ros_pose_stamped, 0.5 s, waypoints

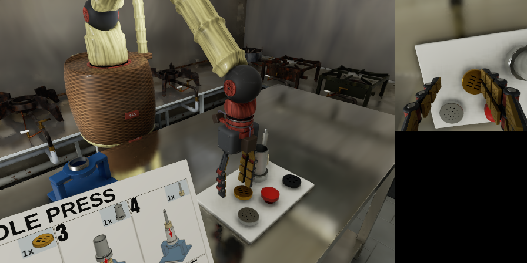R 783 24 58, -1 0 -100, 2 100 0, 72. Base. Camera 1156 -380 518, -70 53 -48, 61 79 -1
pose: {position: {x: 0.7828, y: 0.0245, z: 0.0578}, orientation: {x: -0.012, y: -1.000, z: 0.000, w: 0.003}}
gripper: {position: 0.0719}
base: {forward: 0.0000, left: 0.0000, turn_left: 0.000}

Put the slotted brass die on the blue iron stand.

pose: {position: {x: 0.7945, y: 0.0511, z: 0.0580}, orientation: {x: -0.027, y: -1.000, z: 0.000, w: -0.001}}
base: {forward: -0.0001, left: -0.0002, turn_left: 0.000}
